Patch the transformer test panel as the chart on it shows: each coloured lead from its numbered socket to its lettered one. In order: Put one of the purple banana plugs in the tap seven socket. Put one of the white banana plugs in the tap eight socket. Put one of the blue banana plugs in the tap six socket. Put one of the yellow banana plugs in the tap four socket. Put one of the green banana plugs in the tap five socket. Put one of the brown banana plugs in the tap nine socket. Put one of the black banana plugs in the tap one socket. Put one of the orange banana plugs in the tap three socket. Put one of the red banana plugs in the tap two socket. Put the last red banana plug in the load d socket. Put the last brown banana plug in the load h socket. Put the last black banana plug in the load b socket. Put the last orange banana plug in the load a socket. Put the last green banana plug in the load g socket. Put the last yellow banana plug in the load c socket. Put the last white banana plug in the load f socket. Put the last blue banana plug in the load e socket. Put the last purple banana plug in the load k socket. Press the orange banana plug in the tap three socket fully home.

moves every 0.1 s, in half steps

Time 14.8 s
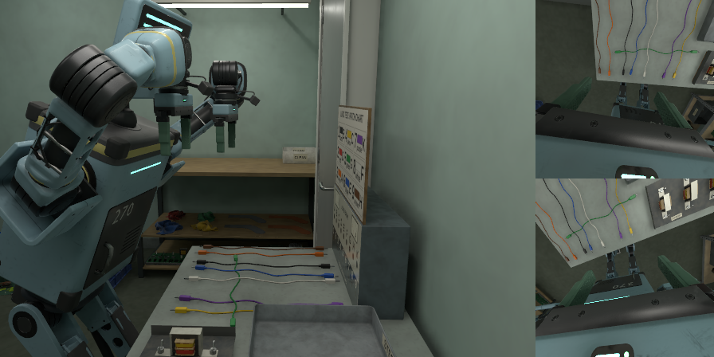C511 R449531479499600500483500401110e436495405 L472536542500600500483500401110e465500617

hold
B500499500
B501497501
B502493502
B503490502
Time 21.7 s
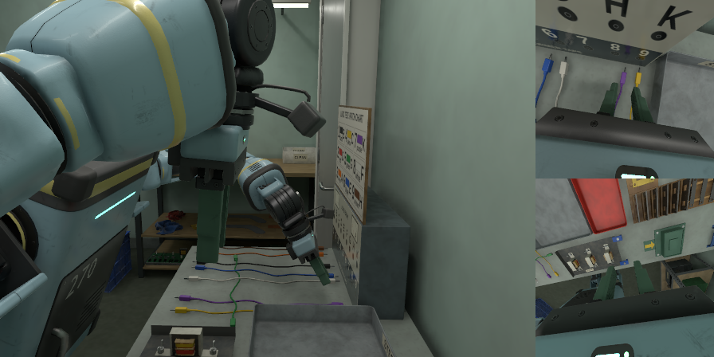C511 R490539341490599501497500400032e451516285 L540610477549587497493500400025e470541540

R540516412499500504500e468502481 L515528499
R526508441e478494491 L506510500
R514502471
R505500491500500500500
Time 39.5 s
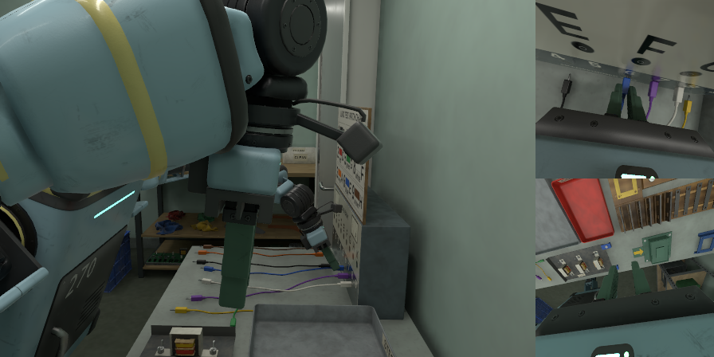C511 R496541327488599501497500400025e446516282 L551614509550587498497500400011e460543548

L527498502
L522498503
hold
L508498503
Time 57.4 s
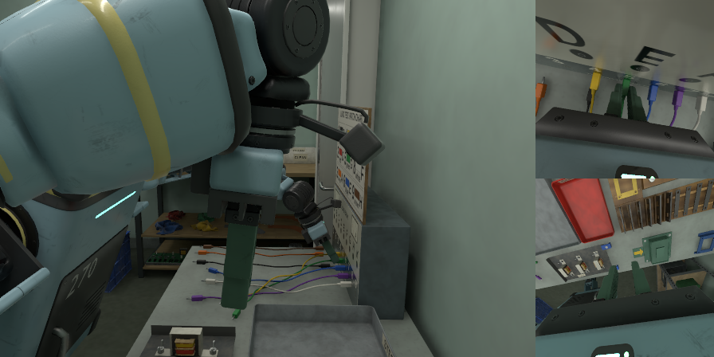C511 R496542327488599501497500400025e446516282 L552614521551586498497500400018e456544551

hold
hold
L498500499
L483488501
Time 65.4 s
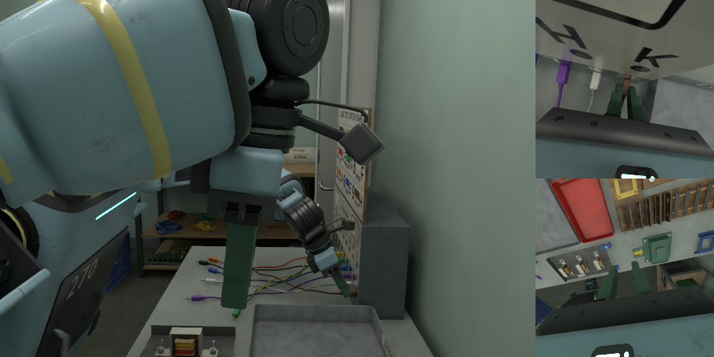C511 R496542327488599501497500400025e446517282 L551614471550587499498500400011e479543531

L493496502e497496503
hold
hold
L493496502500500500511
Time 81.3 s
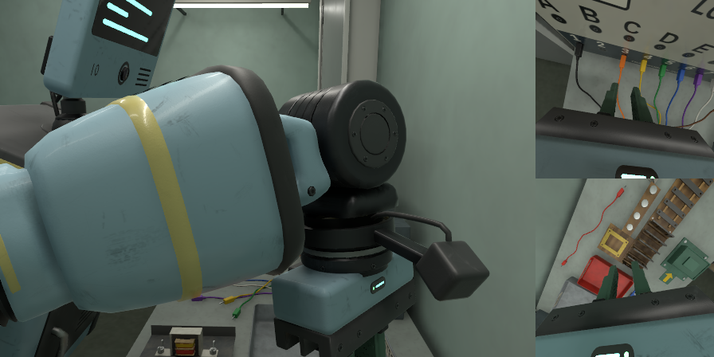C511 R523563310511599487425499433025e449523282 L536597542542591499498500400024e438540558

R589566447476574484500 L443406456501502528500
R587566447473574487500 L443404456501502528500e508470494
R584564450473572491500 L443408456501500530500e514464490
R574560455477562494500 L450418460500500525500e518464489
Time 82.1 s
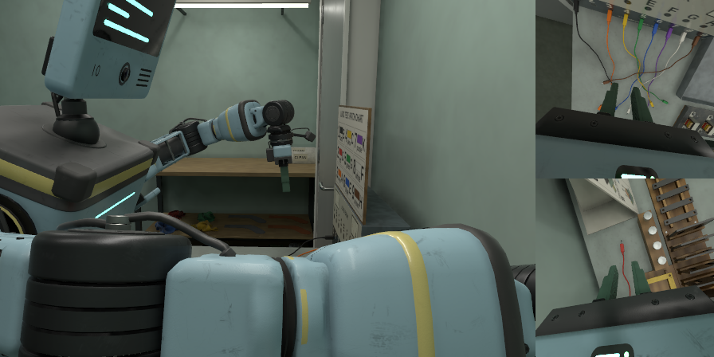C511 R552590290493588453401500515025e479533307 L514561526508600500497500400024e442529555

R509602446494514500500 L445410455501502528500
R497596451498506499500 L449416458502500526500e522452478
R493574464 L460434468500500519500e509446480
R495548477 L475458479499500515500e497448482
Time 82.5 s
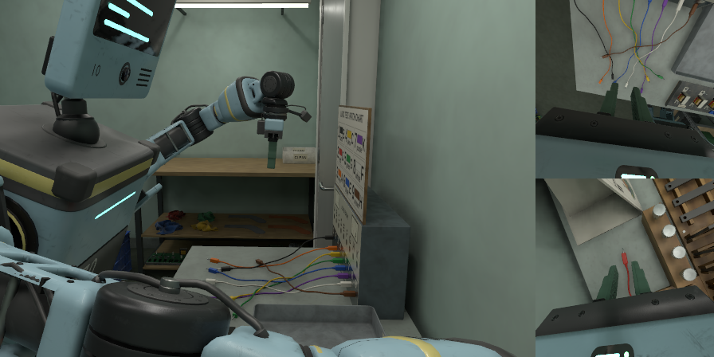C511 R552610279489587451402500522025e482545310 L504543517491600501497500400024e446519551

R499524491 L488480492e497468489
hold
R502498501
hold
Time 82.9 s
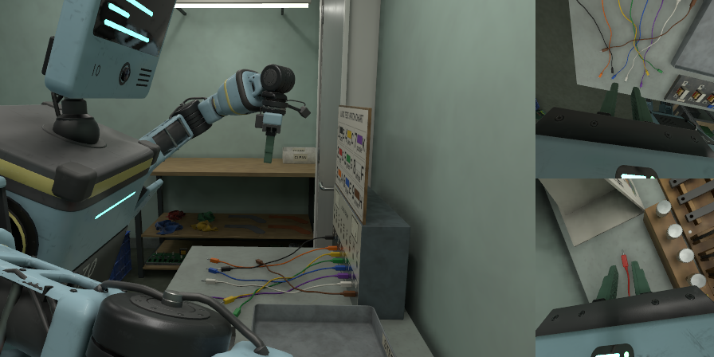C511 R552613278490587451402500521025e482547310 L502541516488599501497500400024e445515550

hold
hold
hold
R501520496 L500500500
R505542491
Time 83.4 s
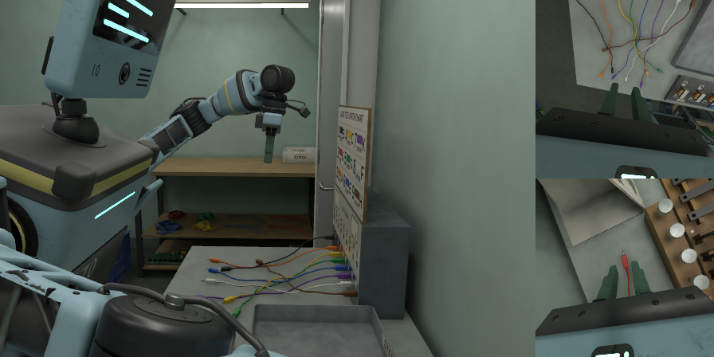C511 R552616278490587451402500521025e483548311 L502541516488599501497500400024e445515550

R503552491
R503544492
R499534496
R500524500
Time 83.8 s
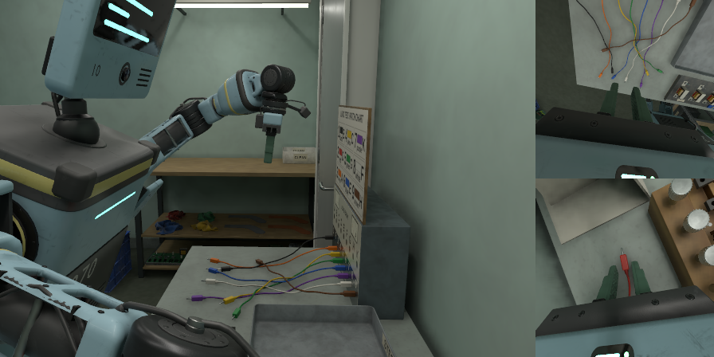C511 R552624276490587451402500521025e484555315 L502541516488599501497500400024e445515550

R501512498
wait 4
R500500500
hold
R501500498
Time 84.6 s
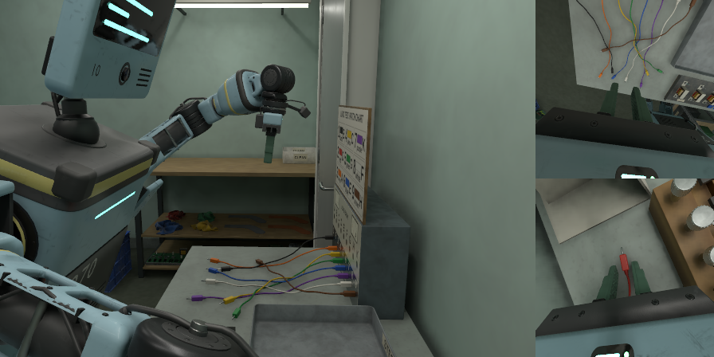C511 R552625276490587451402500521025e485556316 L502541516488599501497500400024e445515550

hold
hold
hold
R499506497
R498510493500500500475
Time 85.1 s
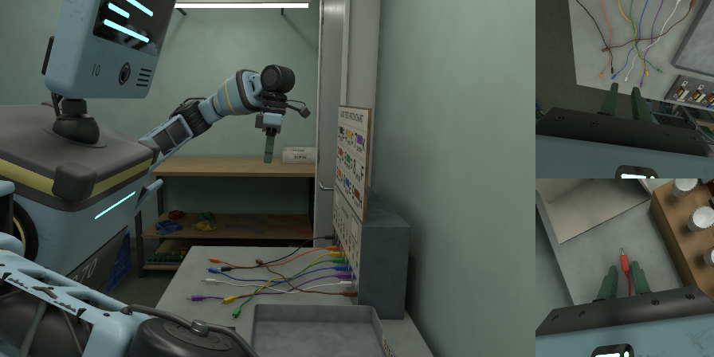C511 R552626276490587451402500521025e485557317 L502541516488599501497500400024e445515550

R498508493
hold
hold
hold
hold
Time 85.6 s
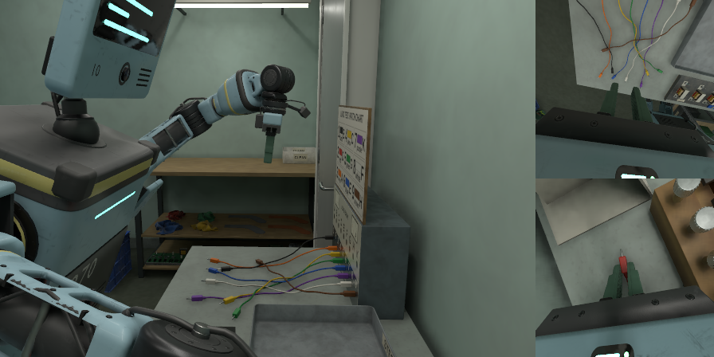C511 R552626275490587451402500521011e485558317 L502541516488599501497500400024e445515550

R500480500
R499454504
R501420517
R499402534502500501500
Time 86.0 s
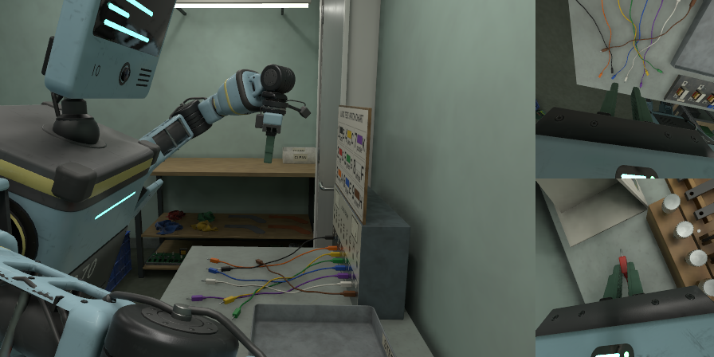C511 R552615277490587451402501521011e483550312 L502541516488599501497500400024e445515550

R501390547
R501390553e497428497
R501390559499498502500
R502392564497496501500
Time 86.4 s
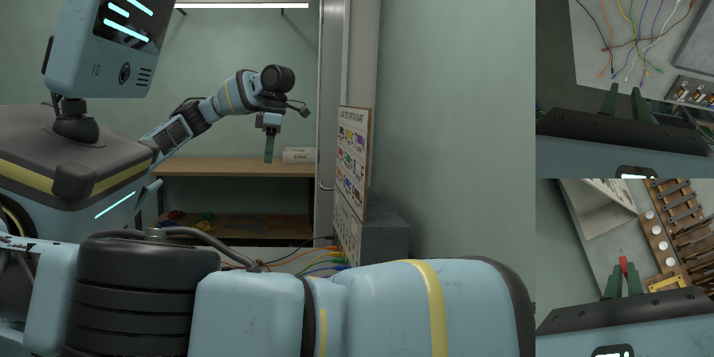C511 R553591289490587451402500520011e482535310 L502541516488599501497500400024e445515550

R500396570497492501500
R499398573495490503500
R498404577493486502500
R496406581491484501500
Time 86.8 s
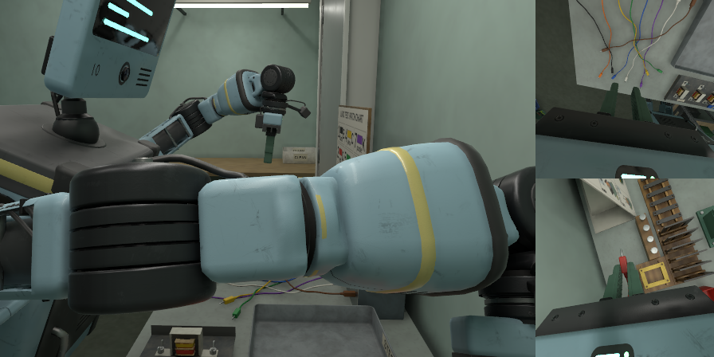C511 R553569305494584446401500511011e481523314 L502541516488599501497500400024e445515550

R496408581491482501500
R498408583491482501500
R497408585491482501500e496446549
R495406585492482499500e494440555
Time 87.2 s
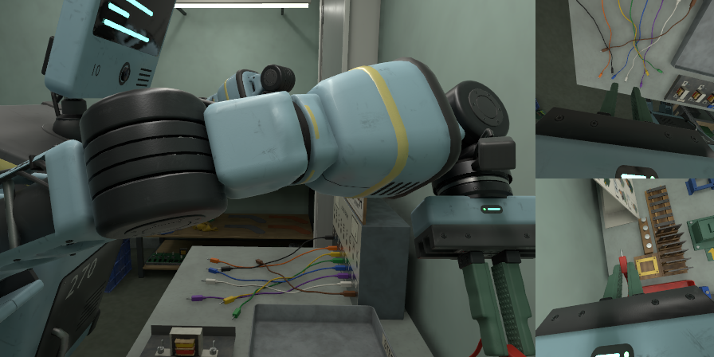C511 R552549323502580441400500497011e481512322 L502541516488599501497500400024e445515550

R496406583492482499500e493444561
R496408581492480499500e494452561
R495408580490478499500e491456560
R492408575488474498500
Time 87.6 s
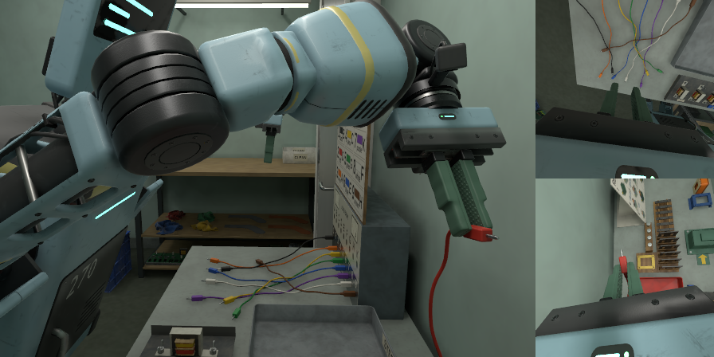C511 R551529341512576436402500482011e479501335 L502541516488599501497500400024e445515550

R482412561485458495500
R471412543482442492500
R464426520482434490500
R463444505482432490500
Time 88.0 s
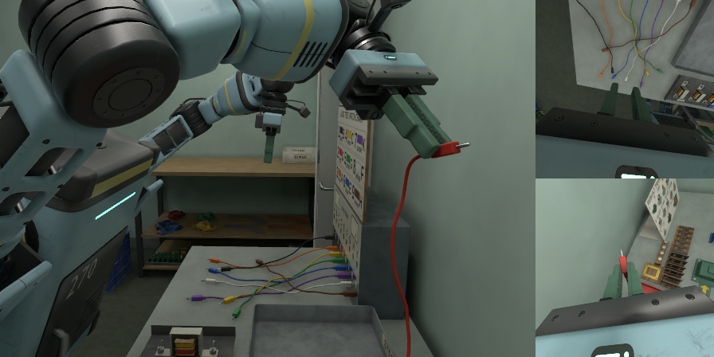C511 R545512349544566439418501442011e470490330 L502541516488599500497500400024e445515550

R460456499484430486500e437490391
R454468499486426485500e445526374
R445480501487424481500e454564365
R439492499490426480500e464596368
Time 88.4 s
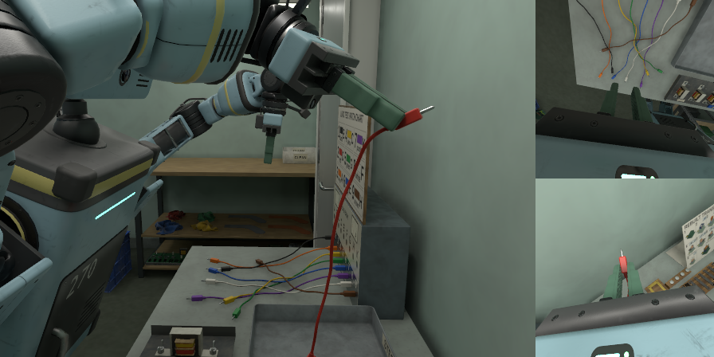C511 R534506349578552467461500408011e457495305 L502541516488599500497500400024e445515550

R438496496494430479500e462606384
R451502496497444484500e459588413
R465504499497462489500
R482502503497480495500
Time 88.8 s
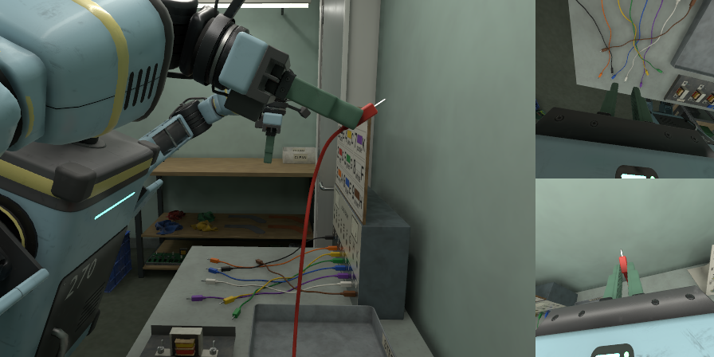C511 R524505349591542497496500400011e448512285 L502541516488599501497500400024e445515550

hold
hold
R502502501502500501500
hold
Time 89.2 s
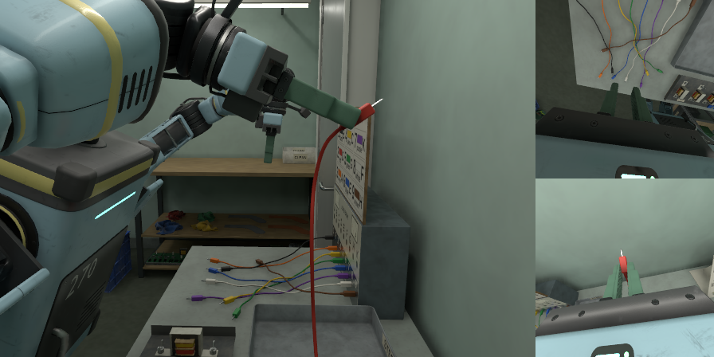C511 R524505349591542498498500400011e447513285 L502541516488599501497500400024e445515550

hold
hold
B500503501
B499506502
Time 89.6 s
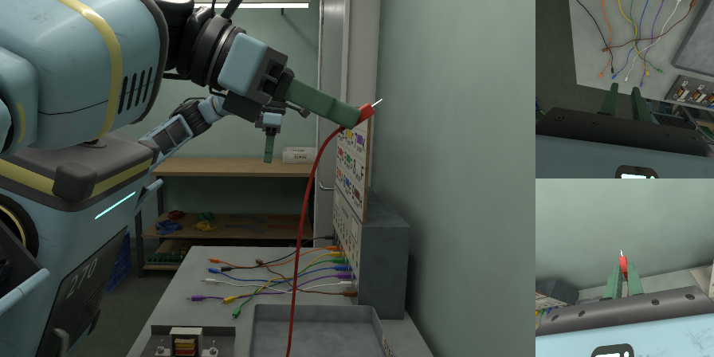C511 R525505349591542498498501400011e448513285 L502541517488599501497500400024e445515550

B499509502
B499511503
B499514504
B498517504
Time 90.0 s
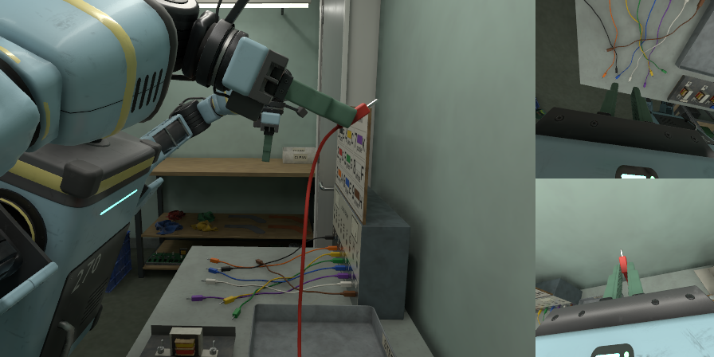C511 R525505356591542499499501400011e448513290 L501541523488599501498500400024e444515555

B498520505
B498522506
B498525507
B497527507
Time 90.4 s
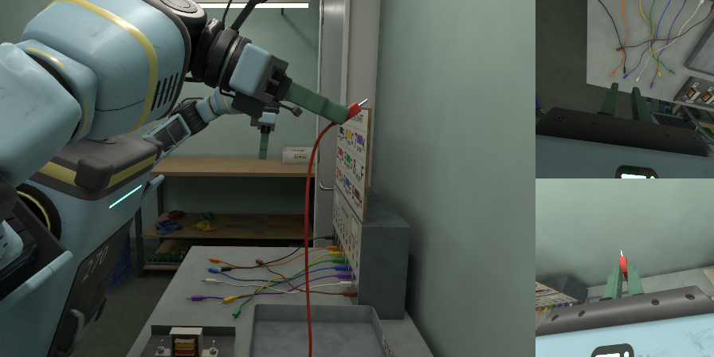C511 R525505368591542501500501400011e450513300 L498541535488599500500500400024e440515565

B497529508
B497531508
B497533508
B497534509
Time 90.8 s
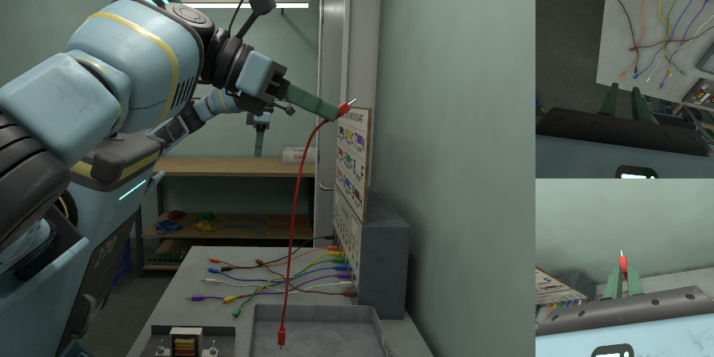C511 R525505385591542503503501400011e452513315 L494541551488599500502500400024e436515580

B496535510
B496537510
B496538510
B496539510
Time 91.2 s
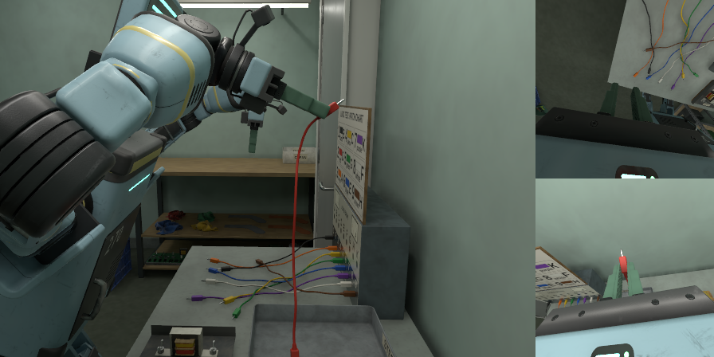C511 R525505405590542506506500400011e453513332 L488541570488599500505500400024e430515596

B496540511
B496541511
B496540511
B496540510
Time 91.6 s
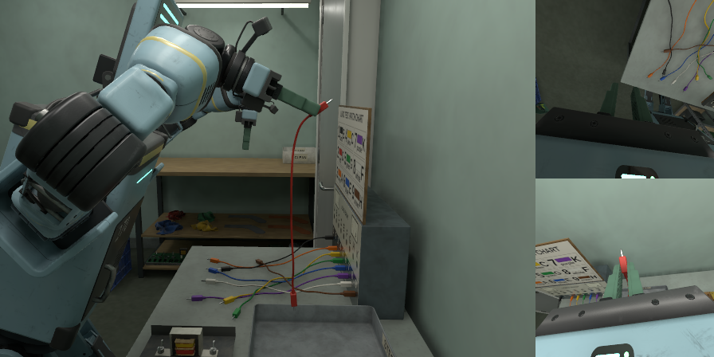C511 R524505427590542508509500400011e455513351 L482541590488599499509500400024e422515614

B496540510
B496539510
B496538511
B496538510
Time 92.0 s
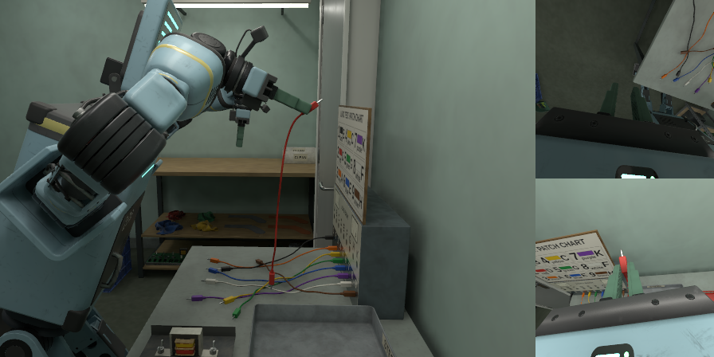C511 R522505447590542511512500401011e455513370 L475541610488599499512500401024e415515632

B496537510
B496536509
B497534509
B497532509
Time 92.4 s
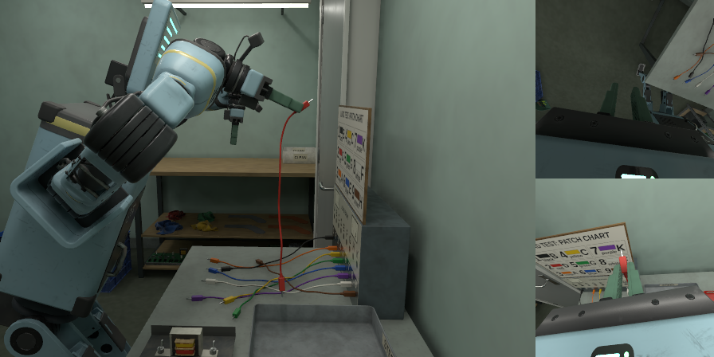C511 R519505466590542514515500401011e455513387 L469541627488599498514500401024e407515648

B497531509
B497529508
B497527507
B498524506
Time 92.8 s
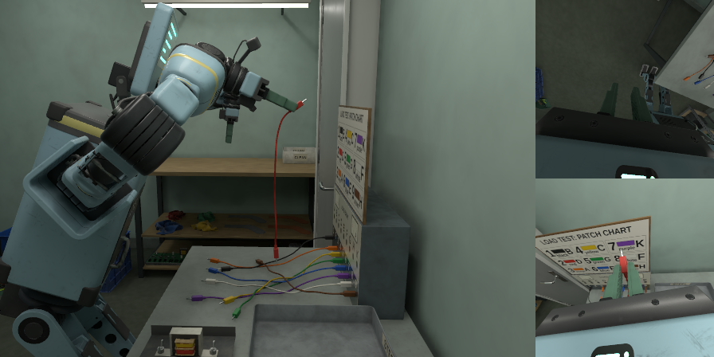C511 R517505481589542516517500401011e455513401 L463541641488599498517500401024e401515661

B498521505
B498519505
B498517505
B499514504
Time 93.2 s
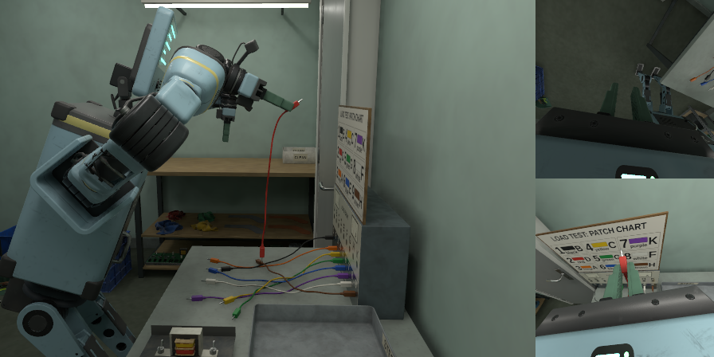C511 R516505491589542517519500402011e454513410 L459541650488599498518500402024e396515669

B499511503
B499508502
B500505501
hold
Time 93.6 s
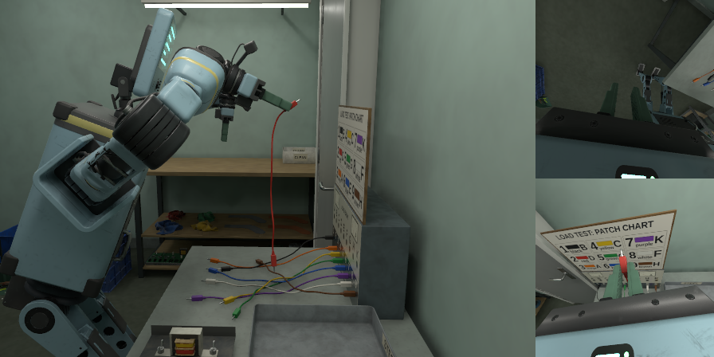C511 R515505494589542518519500402011e454513414 L457541653488599498519500402024e395515673

hold
hold
hold
hold
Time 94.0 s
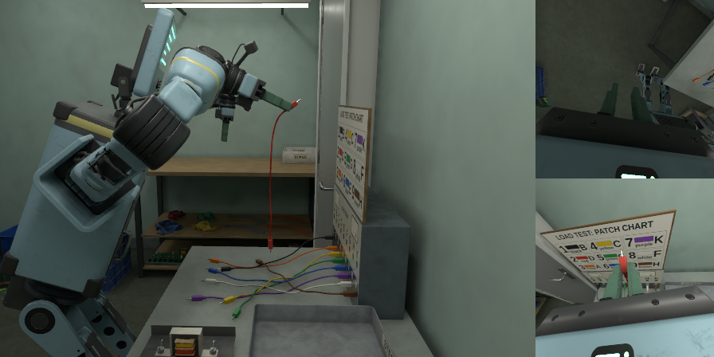C511 R515505494589542518519500402011e454513414 L458541653488599498519500402024e395515673

hold
hold
hold
hold
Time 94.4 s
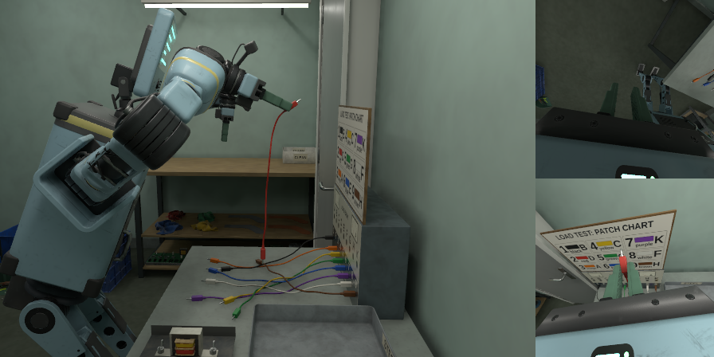C511 R515505494589542518519500402011e454513414 L458541653488599498519500402024e395515673

R497506503497494508500
R492514504495486515500
R485524508494476525500
R478530510490470530500
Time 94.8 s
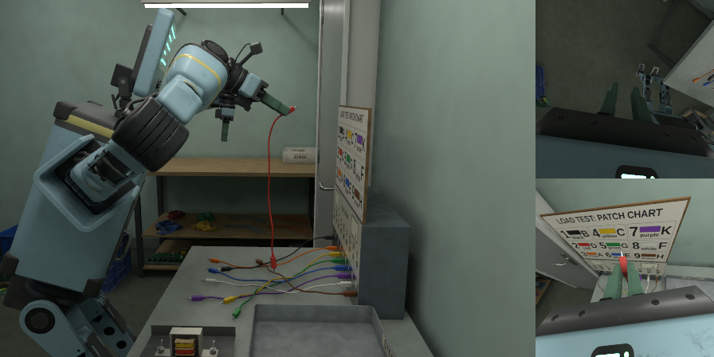C511 R513509495579555526531500405011e454514414 L458541653488599498519500402024e395515673

R472526514491474527500
R467520517492482518500
R467510518495490509500
R467504517
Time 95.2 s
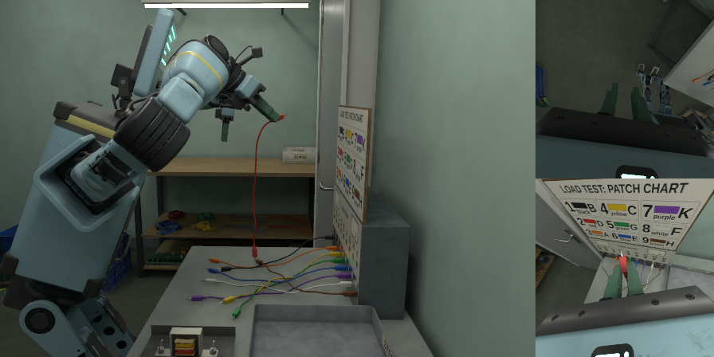C511 R506513499569565532542500409011e454514414 L458541653488599498519500402024e395515673

R468504515
R467508517
R467514517
R468522515
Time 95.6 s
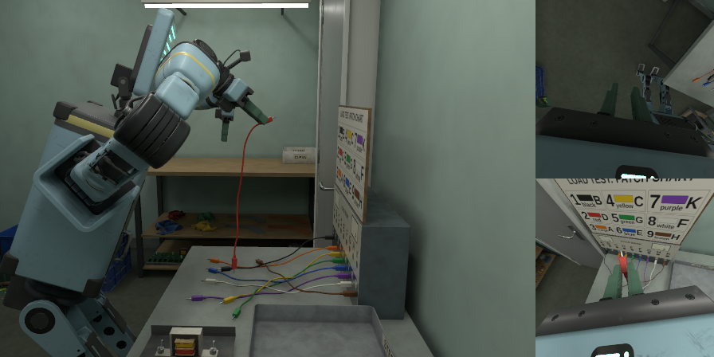C511 R499515502569565532542500409011e454513415 L458541653488599498519500402024e395515673

R472528514e495498496
R477536513
R482542509
R491552508
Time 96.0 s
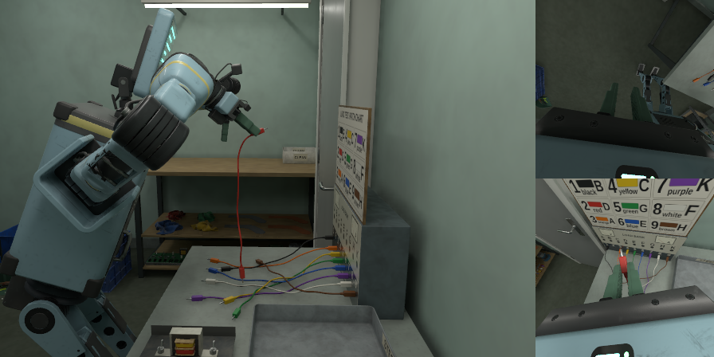C511 R495523504569564532542500409011e454513414 L458541653488599498519500402024e395515673

R507580517499502502500
R522602535498506506500
R539596561497510508500e558504559
R551574580496512507500e569488586
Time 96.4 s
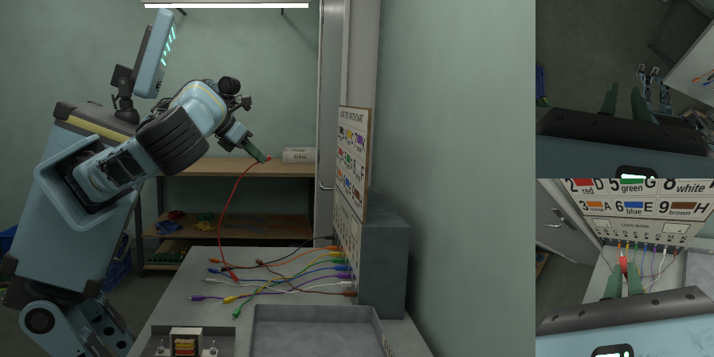C511 R500542514568568528537500407011e462517420 L458541652488599498519500402024e395515673

R558562591495514509500e572490602
R560562593497514509500e566498612
R557568590497516509500
R556570586496516511500
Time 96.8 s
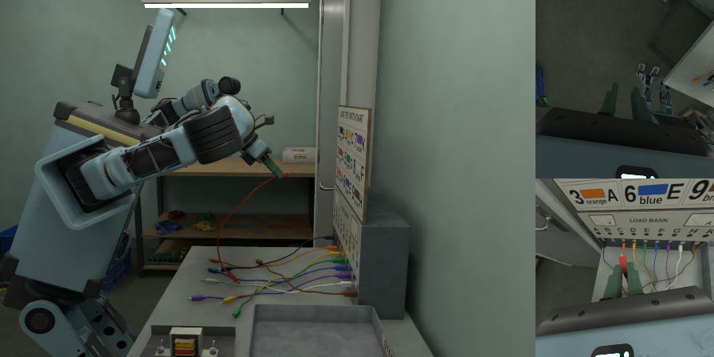C511 R513557533565574518527500404011e476516442 L458541653488599498519500402024e395515673

R553580581498518514500
R549586575498520514500
R546594570498520514500
R544598565499520515500
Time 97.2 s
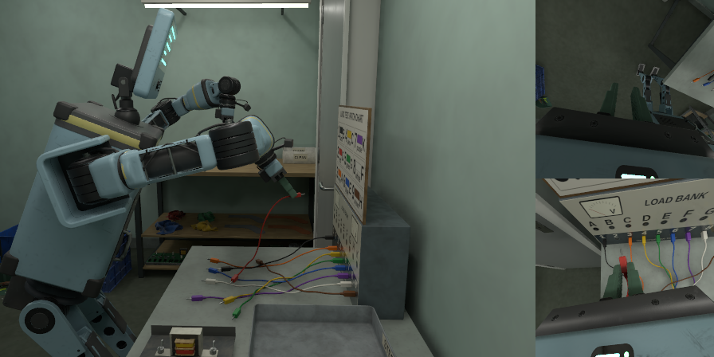C511 R523576549559581507513500401011e484524465 L458541653488599498519500402024e395515673

R541600562499522515500
R540602557499520515500
R542608545501516511500
R543612529499510508500
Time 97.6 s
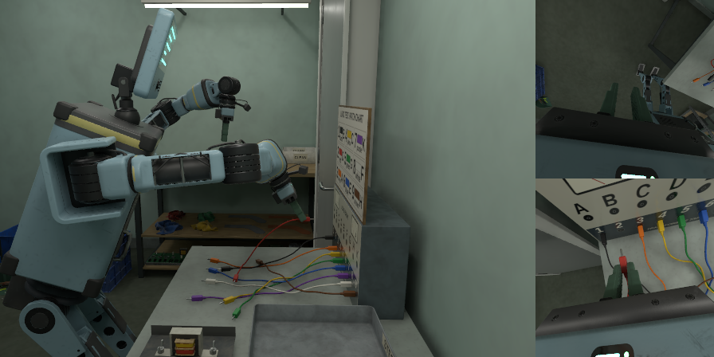C511 R531599560551586499499500400011e486537484 L458541653488599498519500402024e395515673

R544600514501506504500
R545580504
R543546497
R537516497
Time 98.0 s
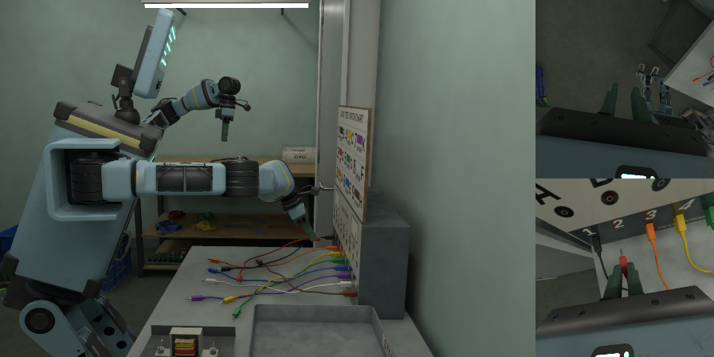C511 R540613561550587499498500400011e485548491 L458541653488599498519500402024e395515673

R521502499
R509500499
hold
hold
hold
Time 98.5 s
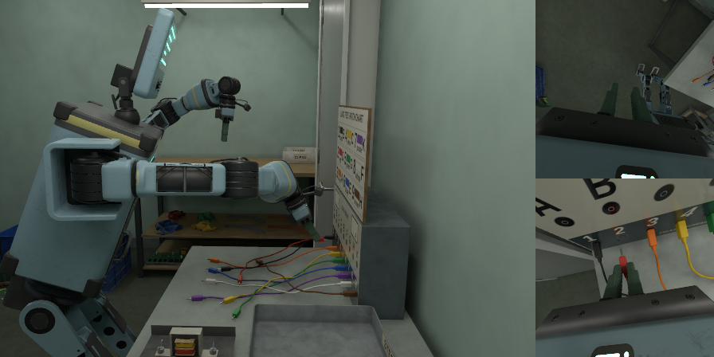C511 R542613561550587499498500400011e485549491 L458541653488599498519500402024e395515673

R517508493500498500500
R533514488
R529512489500498500500
R514504496
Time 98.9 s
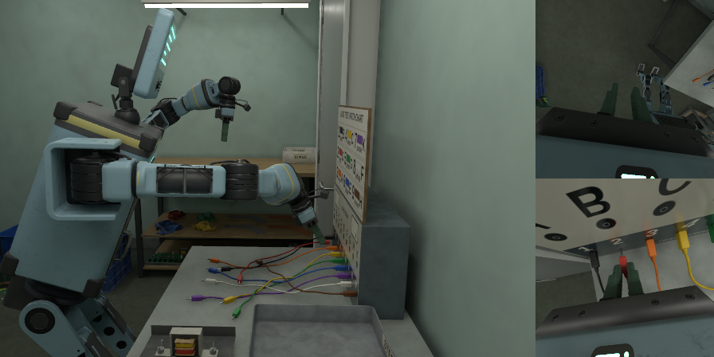C511 R547615559550587500499500400011e484550492 L458541653488599498519500402024e395515673

R509500499
R510500501
R513500500
R513500500
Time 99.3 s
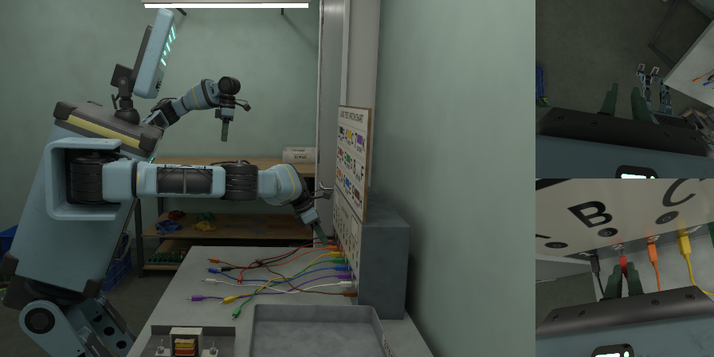C511 R549615559550587500499500400011e484551493 L458541653488599498519500402024e395515673

hold
hold
hold
R515500499
